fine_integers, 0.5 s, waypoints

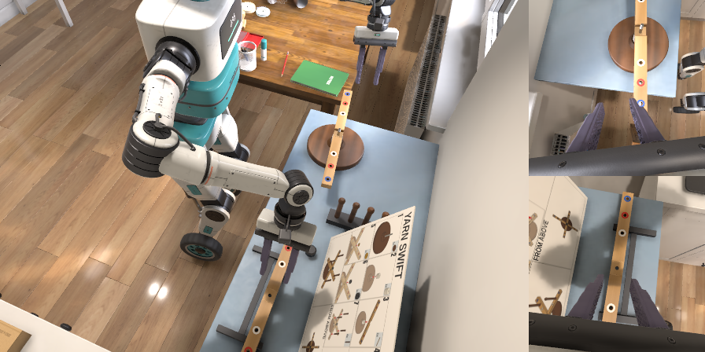R 394 -557 919, -6 -38 -92, -99 14 1, 50. L 558 149 974, 5 -36 -93, -99 -12 -1, 48. Base. Camera 437 -902 1810, -12 57 -81, 98 22 1
39415,-55720,91932,18486,-21273,3614,5000,55841,14923,97411,21481,-19090,4057,4764,0,0,0

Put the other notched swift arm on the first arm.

39468,-55666,91409,18382,-21483,3590,4700,55847,14931,97417,21474,-19082,4059,4765,-7,-3,-1
